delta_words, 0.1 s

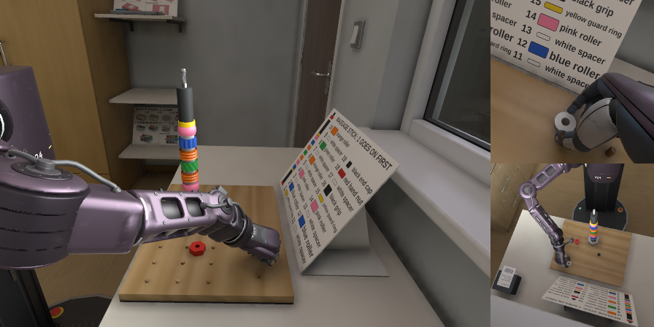R 49 437 497, 3 92 40, 100 -2 -1, 15, tips 12 20 104, 13 58 105, 6 37 62, -9 34 55, -18 33 50. Base. Camera 472, 1 41 91, 100 -2 0

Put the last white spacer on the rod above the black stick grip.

R down 1 tipaway 0 close 5t500503500i500496500m500500500r500500500l500500500 B500500500
